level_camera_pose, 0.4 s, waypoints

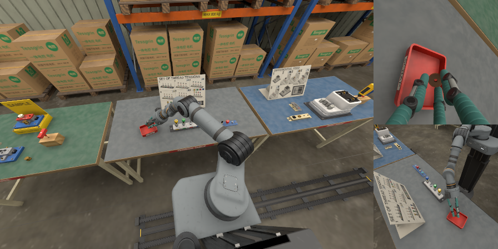R -307 814 617, -69 71 12, -72 -70 1, 27. Camera 880, 0 80 61, 100 0 0
R423704404431571512428430501027

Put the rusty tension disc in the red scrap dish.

R423704404431571512428430501021
